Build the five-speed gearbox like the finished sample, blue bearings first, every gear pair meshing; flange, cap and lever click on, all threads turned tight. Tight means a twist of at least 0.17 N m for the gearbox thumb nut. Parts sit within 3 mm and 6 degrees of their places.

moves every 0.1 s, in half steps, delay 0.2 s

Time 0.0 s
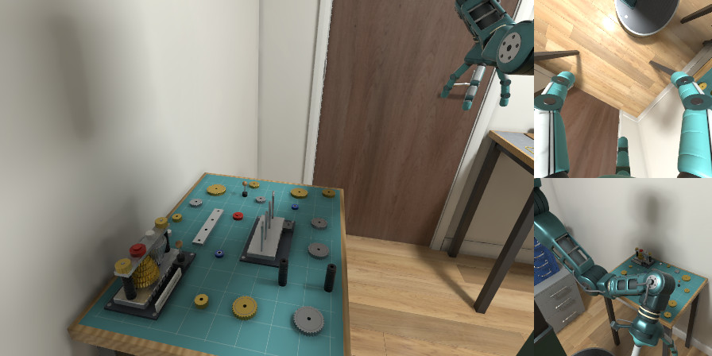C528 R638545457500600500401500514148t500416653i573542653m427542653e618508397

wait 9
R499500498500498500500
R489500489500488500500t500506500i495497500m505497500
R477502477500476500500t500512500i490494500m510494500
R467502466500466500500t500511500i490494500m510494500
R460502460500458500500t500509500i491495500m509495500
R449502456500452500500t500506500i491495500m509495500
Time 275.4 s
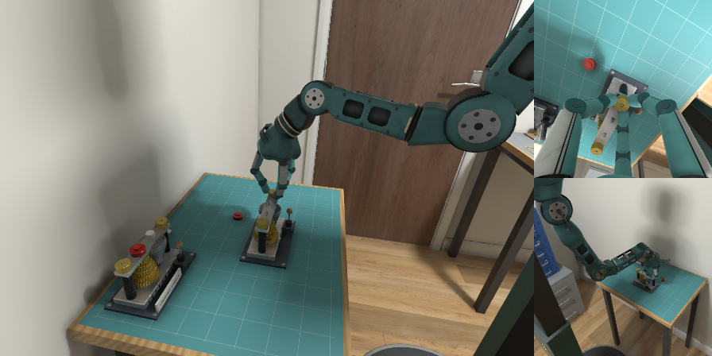C528 R501589403494600503597506475020t500481652i514508652m485509652e580533366

R500500500506396498500
R499502503506392498500
R498502501507392497500t500499500i503502500m498501500
R498500501506392498500
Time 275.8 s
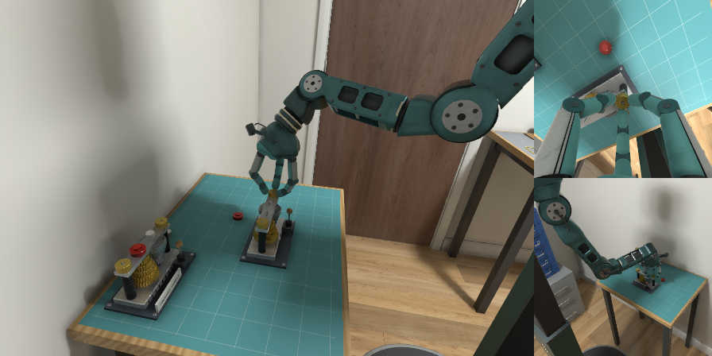C528 R501588403494600503595505530023t500479652i516509652m484509652e576530372

R500498500505392496500m498501501
R501498502507392495500i502501501
R500500500507392497500
R499500498506392498500
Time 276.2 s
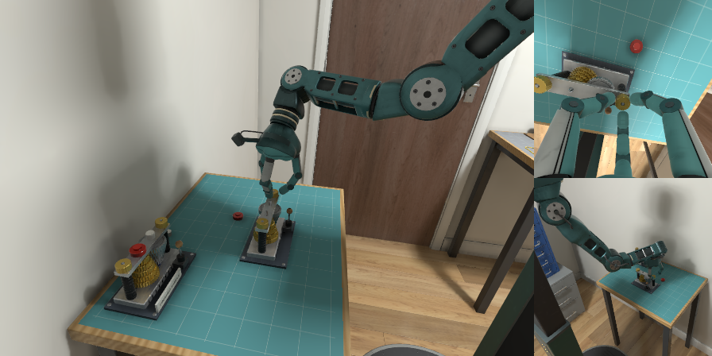C528 R501588403494600503536499593027t500478652i518511651m482511652e565523380

R499498498505392496500
R497498499507394495500
R497500499507394497500
R499500498507392497500
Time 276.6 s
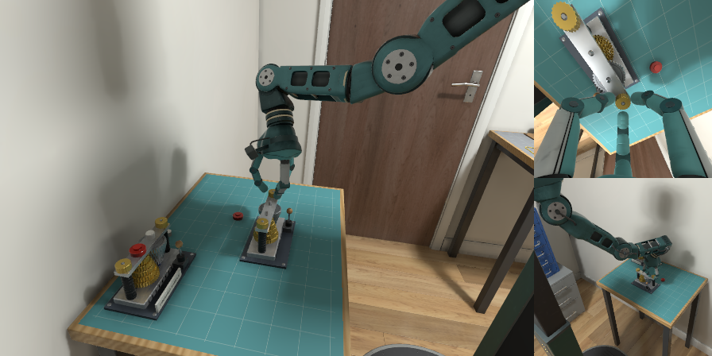C528 R501588403494600503458495591029t500477652i519511652m481511652e552514384

R500498500507392497500
R500498500507392497500
R499500498507394497500
R501502497507392495500
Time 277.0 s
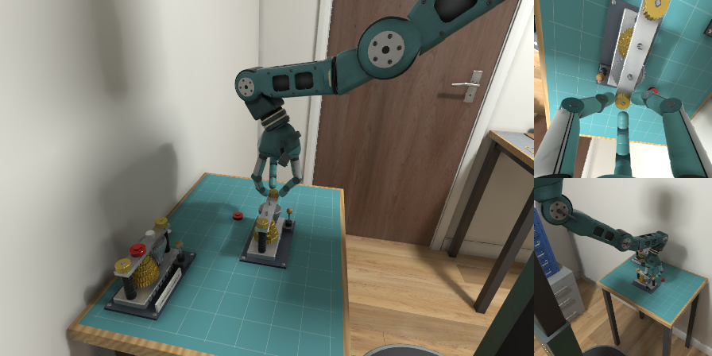C528 R501588403493600503406493534029t500477652i519511652m481511652e545509381

R502500499507392497500
R502500499507392497500
R502500499507394497500
R502500499507394497500
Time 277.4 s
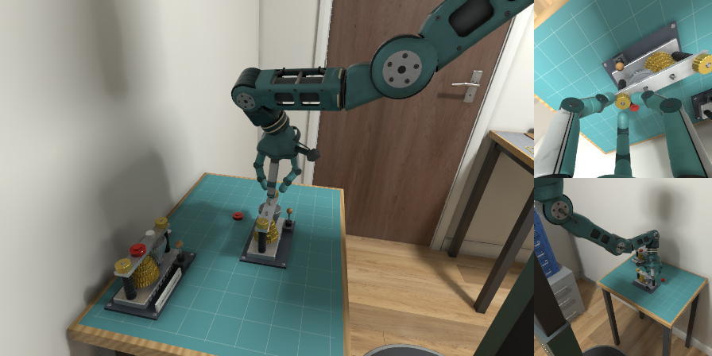C528 R501588403493600502410495456029t500477652i519511652m481511652e550516373

R502500499507392497500
R502500499507392497500
R502500499507392497500
R500502500507394497500
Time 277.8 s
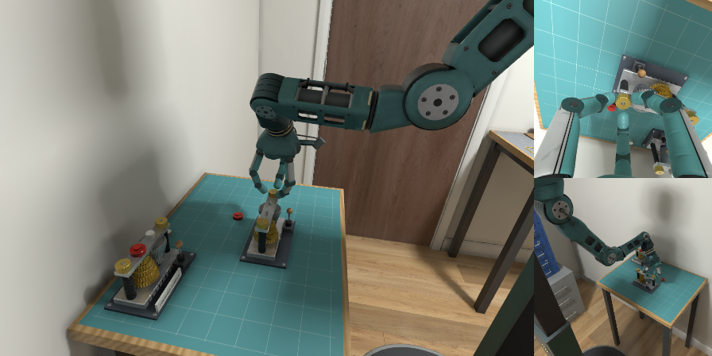C528 R501588403494600502468500405029t500477652i519511652m481511652e562526366

R500502500506394500500
R501500502506396500500
R501500502506400500500
R499498503506426500500
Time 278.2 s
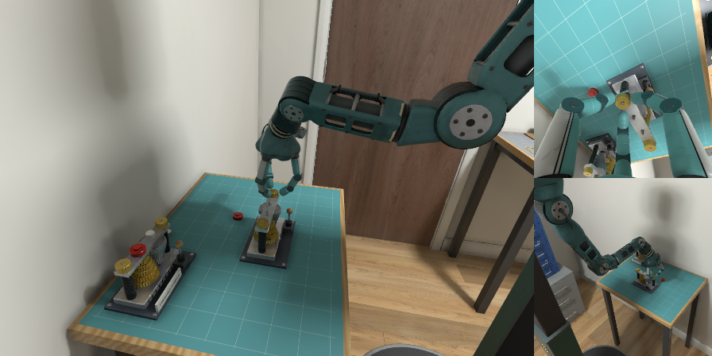C528 R501588403494600502545504411029t500477652i519511652m481511652e574531364

R501498502504466500500
R500500500
hold
hold
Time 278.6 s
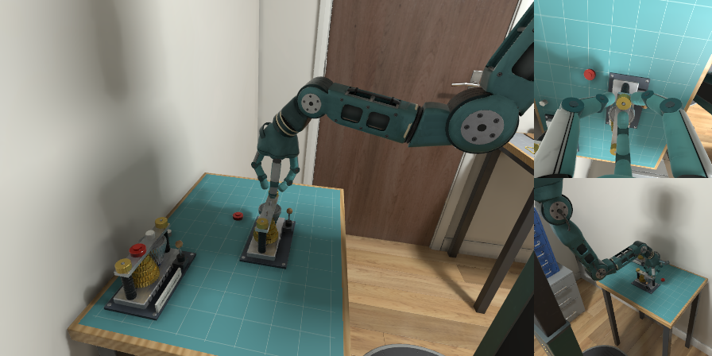C528 R501588403493600503584507446029t500477652i519511652m481511652e580533364

R502502499497504499500t500505500i496498500m504498500
R502508499497510499500
R500508500497534499500i496498500m504497500
R500504500496568502500t500501500i499500500m501499500
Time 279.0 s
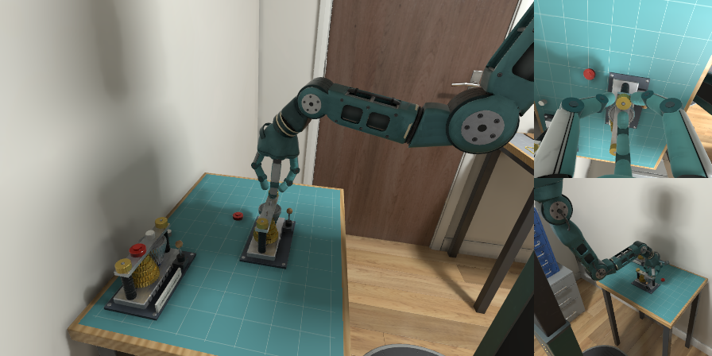C528 R501588403494600503583507445027t500478652i519511652m481511653e580533364

R502502499494592502500t500505498i494497497m506497497
R499500498494602502500t500510496i489493494m511493494
R498500501494606502500t500512494i486492492m514492492
R498500501494608502500t500512494i488493493
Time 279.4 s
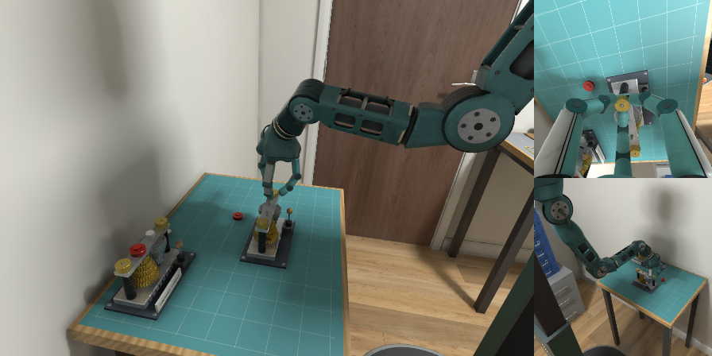C528 R501590403494600502552505415021t500481653i516509652m484509653e576532364

R498498501494608502500
R498498501493608503500
R499498503493608503500i489493494
R499498503493608503500
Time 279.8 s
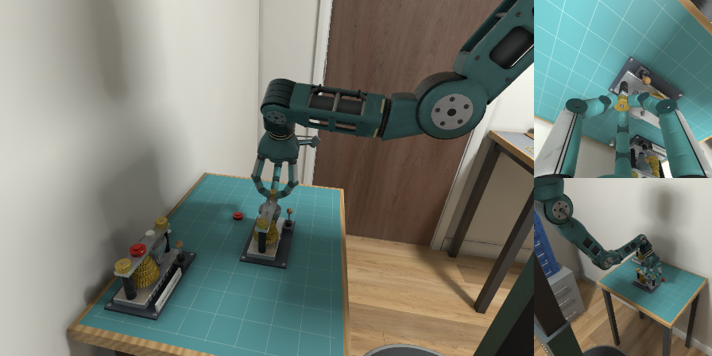C528 R501590403494600502476501403018t500482652i514508651m485509652e564527365

R501498502492608501500
R501498502492606501500
R501498502493606503500
R501498502493608503500
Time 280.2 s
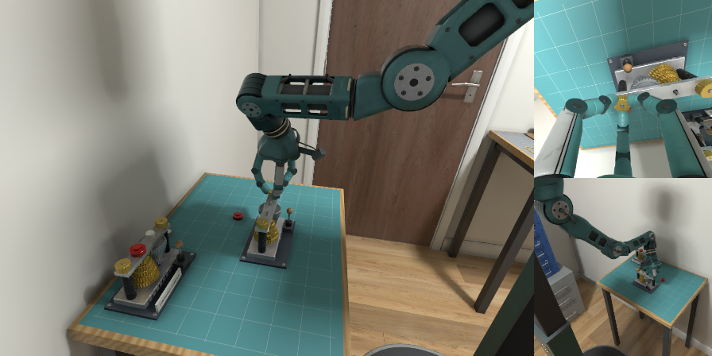C528 R501590403494600503414496449018t500482652i514508651m485509652e551517372

R503498501493610503500
R503498501491608504500
R503500501491608504500
R503500501492608506500
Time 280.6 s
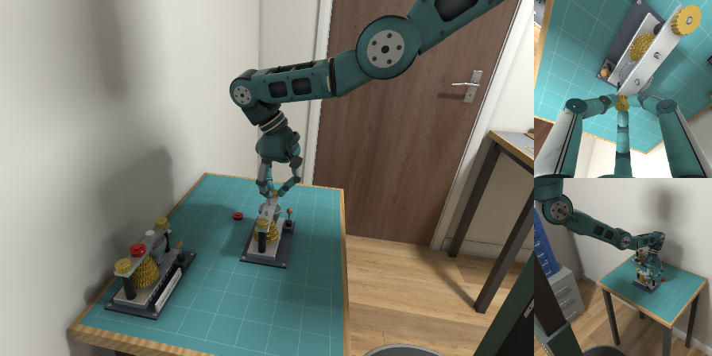C528 R501590403494600504403494525018t500483652i514508652m485509652e544508380

R503500501493608505500
R502500499493608505500
R502500499493610505500
R502500499492608506500
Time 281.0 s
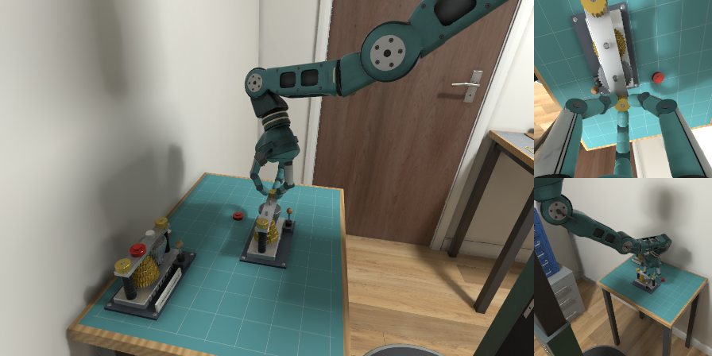C528 R501590403495600503449495586018t500482652i515508652m485508652e549511385

R502498499493590505500
R501498497496548506500
hold
hold
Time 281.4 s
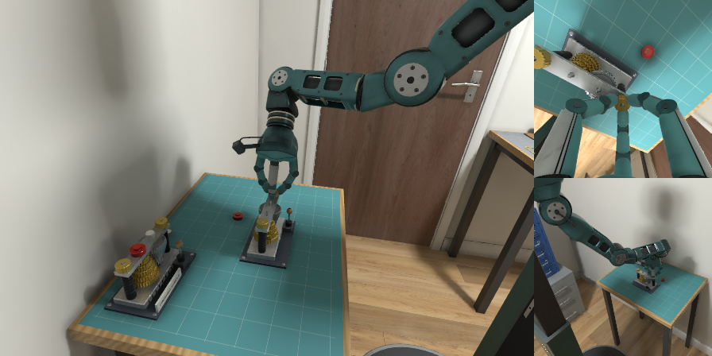C528 R501590403496600502521498598018t500482652i514508652m486508651e561520382

R501500497499524503500i488492493m511492494
R501502497499546503500t500518491i480487486m520487487
R501500497497554503500t500527484i470481475m530482476
R501500497497554503500t500527483i469481474m530481475
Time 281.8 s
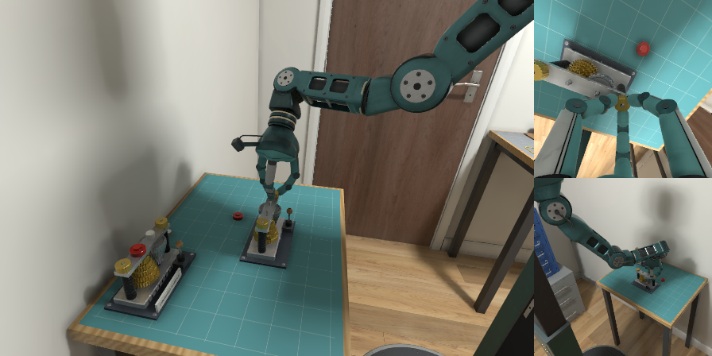C528 R501590403495600502533500594018t500482652i514508652m486508651e564522381

R499500498497556503500i470481475m530482476
R499500498497556503500t500528483i470481476m529482477
R498500496498554505500t500527483i471481476m529482477
R498498496498554505500i471481476m529482477
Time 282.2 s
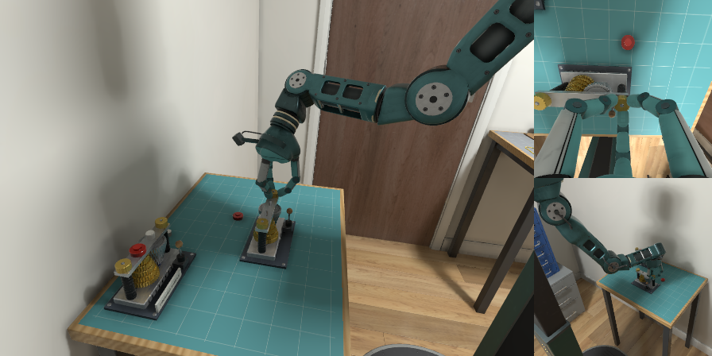C528 R501590403495600502567502574016t500482651i513508651m487508651e570527377

R499498498497556503500i471481476m529481477
R499500498499556503500i471481476m529482477
R499498498499556503500i471481476m529481477
R499498498497556503500i471481476m529481477
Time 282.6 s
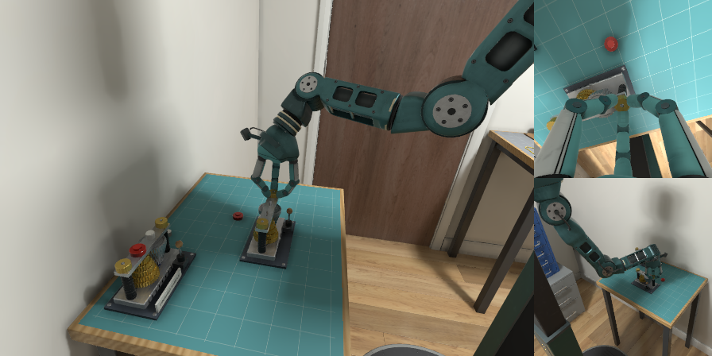C528 R501590403495600502590504542016t500482651i513508651m487508651e575530373

R497498499497556503500i471481476m529481477
R497498499497556503500i471481476m529481477
R497498499499556503500t500528483i472481476m529481477
R497498499499552503500i472481476m528481477
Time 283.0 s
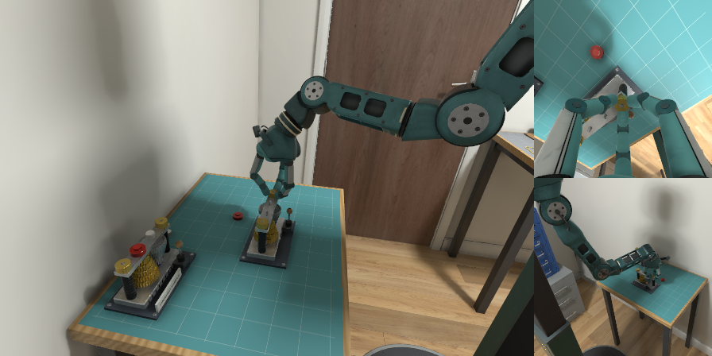C528 R501590403495600502600505503016t500482652i513507651m487508651e579532368

R496498500499534503500i472481477m528481478
Ri472481477m528481478
Ri472481477m528481478
Ri472480477m528481478
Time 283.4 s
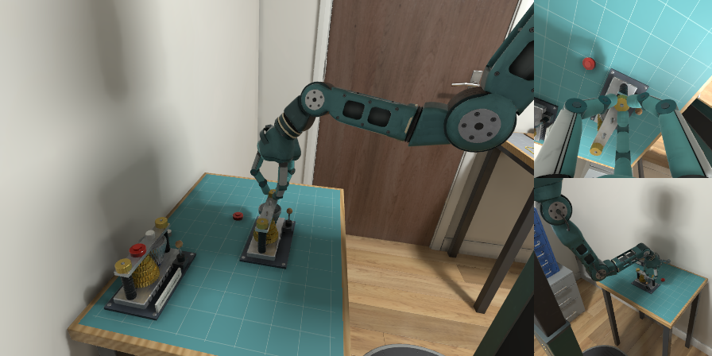C528 R501590403494600502596506471016t500482652i513508650m487508651e580533366

Rt500522488i478484484m522485485
Rt500508497i492494496m508494496
Rt500499500i501500500m499500500
Rt500499500
Rt500498499i501500499m499501499
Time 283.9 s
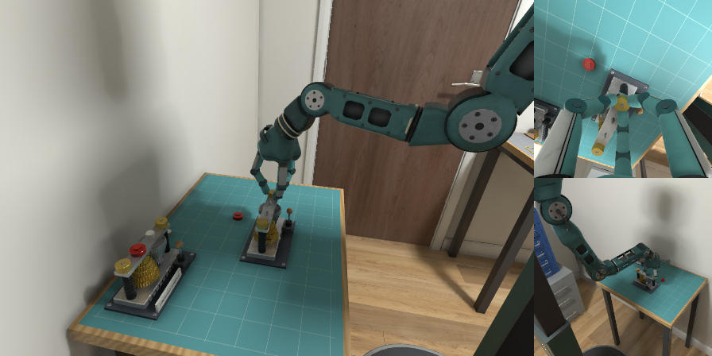C528 R501590403494600502595506470018t500481652i514508651m486508651e580533366

Rt500498499i501500499m499500499
Rt500496500i502501500m498501500
Ri502501500m498501500
hold
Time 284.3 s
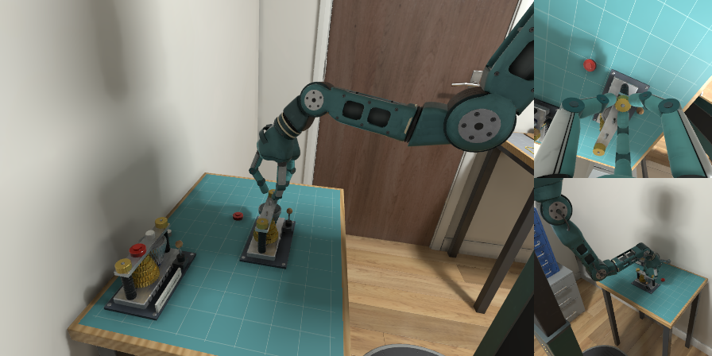C528 R501590403494600502595507469023t500479651i516509651m483510651e580533366

Ri502501500m498501500
Ri503502501m497502501
R502494499500494500500t500499500i503502501
R502490499502482499500
R503492501504450498500i502501501m498501501
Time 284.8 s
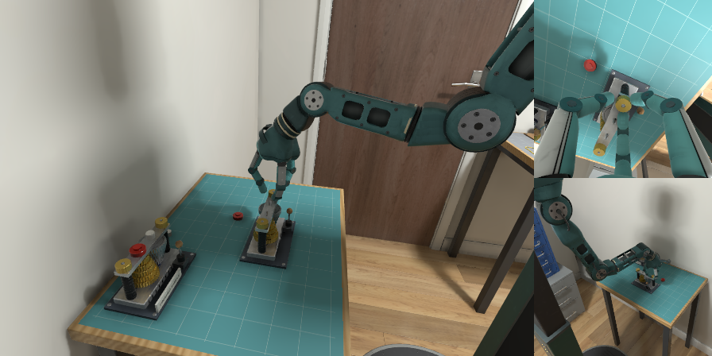C528 R501590403494600502595507469029t500476652i519511651m481511651e580533366

R501496502505418496500t500499501
R499500503506400498500
R498500501506394498500
R498500501506392498500
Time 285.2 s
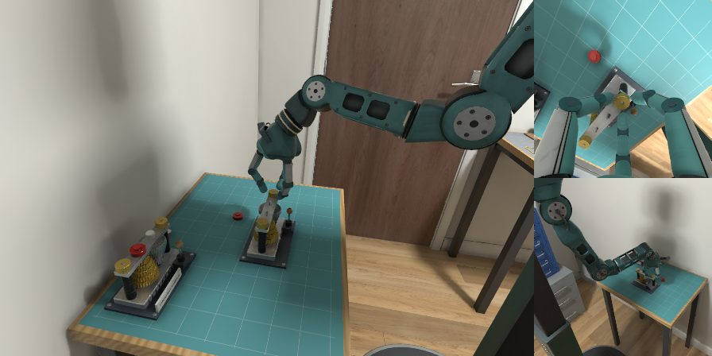C528 R501588403495600503600505504033t500475652i521512652m479512653e579532368

R498498501506392498500
R498500501506392498500
R498500501506392498500
R500500500506392498500
